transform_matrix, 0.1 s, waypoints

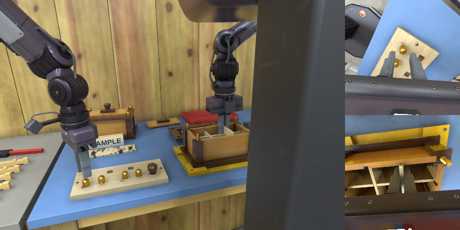R 371 -40 78, 0 0 -100, 17 -99 0, 5. L 211 374 64, 0 -1 -100, 80 61 0, 27. Base. Camera -297 173 351, 95 -6 -29, -8 -100 -4
right matrix: 0.986 0.167 0.004 0.371 0.167 -0.986 -0.003 -0.040 0.003 0.004 -1.000 0.078; gripper: 0.005
left matrix: -0.605 0.796 0.001 0.211 0.796 0.605 -0.007 0.374 -0.006 -0.004 -1.000 0.064; gripper: 0.027
base: 0.000 0.000 0.000

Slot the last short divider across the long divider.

right matrix: 0.986 0.165 0.006 0.371 0.165 -0.986 0.006 -0.040 0.007 -0.005 -1.000 0.068; gripper: 0.000
base: 0.000 -0.001 0.000
